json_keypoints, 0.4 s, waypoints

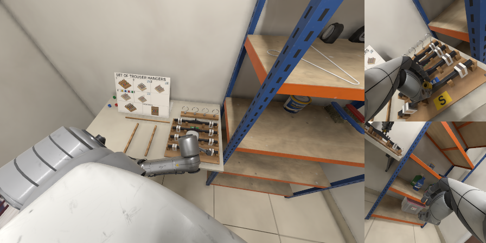R 98 -330 811, 49 5 -87, 87 7 50, 26, tips 15 30 134, 25 71 135, 6 72 136, -11 72 131. L 436 175 952, 1 1 -100, -93 -36 -1, 17, tips 16 -33 134, 26 -66 135, 7 -67 135, -11 -44 65. Base. Head 33 51. Camera 115 40 1593, 53 34 -78, 55 -84 0
{"right": {"points": [38.8, -335.6, 915.7, 78.3, -331.5, 800.2, 117.8, -328.4, 822.8], "thumb": [15.1, 29.6, 134.1], "index": [25.1, 71.2, 135.3], "middle": [6.5, 71.6, 135.5], "ring": [-11.1, 72.1, 131.2]}, "left": {"points": [435.2, 173.5, 1072.4, 418.9, 168.4, 952.2, 453.5, 181.7, 952.7], "thumb": [15.7, -33.3, 134.1], "index": [25.8, -66.4, 134.9], "middle": [6.6, -66.7, 135.3], "ring": [-10.7, -44.2, 65.1]}, "base": [0.0, 0.0, 0.000], "head": [0.577, 0.888]}

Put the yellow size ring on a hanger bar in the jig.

{"right": {"points": [38.9, -335.3, 916.0, 78.1, -331.2, 800.4, 117.7, -327.8, 822.9], "thumb": [15.3, 30.1, 134.2], "middle": [6.4, 71.1, 134.6]}, "left": {"points": [435.6, 173.4, 1067.5, 426.6, 171.1, 947.3, 446.5, 178.8, 947.6], "thumb": [14.8, -35.9, 133.3], "index": [25.2, -64.5, 134.6], "middle": [6.6, -65.1, 134.3], "ring": [-10.7, -44.2, 65.2]}}
